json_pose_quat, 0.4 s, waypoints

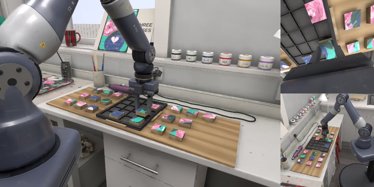R 400 -279 60, 0 -1 -100, -50 -87 1, 44. Base. Camera -275 -266 381, 94 0 -35, 0 -100 1
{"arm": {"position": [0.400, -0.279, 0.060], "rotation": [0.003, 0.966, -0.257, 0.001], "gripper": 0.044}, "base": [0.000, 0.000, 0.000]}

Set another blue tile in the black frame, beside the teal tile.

{"arm": {"position": [0.400, -0.279, 0.049], "rotation": [0.003, 0.966, -0.258, 0.002], "gripper": 0.034}, "base": [0.000, -0.001, 0.000]}
